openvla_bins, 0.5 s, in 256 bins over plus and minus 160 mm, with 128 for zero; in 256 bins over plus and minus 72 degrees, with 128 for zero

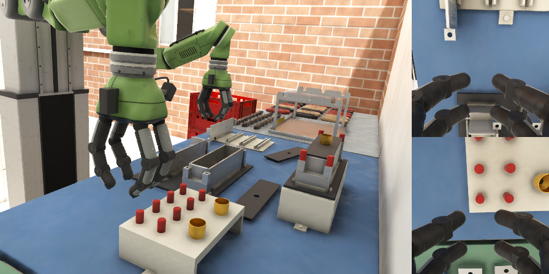R -108 61 449, -8 96 26, 87 20 -44, 28, tips 18 -22 146, 18 22 147, -18 22 147, -18 -23 147. L 26 -72 1024, -8 96 25, 87 19 -45, 21, tips 18 19 146, 18 -18 147, -18 -19 146, -18 18 146. Base. Camera 325, 8 -96 -27

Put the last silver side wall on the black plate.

128 128 128 128 128 128 57 128 128 128 128 128 128 128 128 128 128 128 128 156 104 225 128 127 128 43 128 128 128 128 128 128 128 128 128 128 128 128 128 128 128
